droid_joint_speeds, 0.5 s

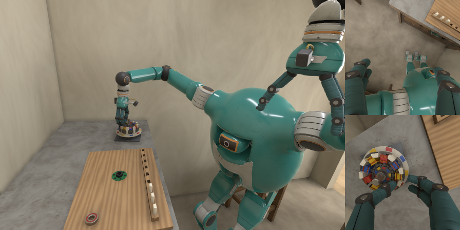R joints 121 116 -97 106 104 -84 -29, 409 -499 911, 1 0 -100, 72 69 0, 23, tips 0 -21 145, 12 19 146, -12 19 147. L joints 156 86 -71 114 -39 115 -13, 301 219 1181, 0 0 -100, 0 -100 0, 126, tips 0 75 145, 12 -74 147, -12 -74 147. Torso joints 381. Base. Camera 736 333 1286, -59 -73 -34, -80 60 8

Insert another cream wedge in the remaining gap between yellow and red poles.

[0.32, -0.41, -0.16, 0.36, 0.03, 0.06, 1.75, 0.82, 0.000, 0.000, 0.000, 0.000, 0.000, 0.000, 0.000, 0.000, 0.000, 0.00, 0.00, 0.00, 0.00, 0.00, 0.00, 0.00, 0.00, 0.000, 0.000, 0.000, 0.000, 0.000, 0.000, 0.000, 0.000, 0.000, -0.001, 0.000, 0.000, 0.000]
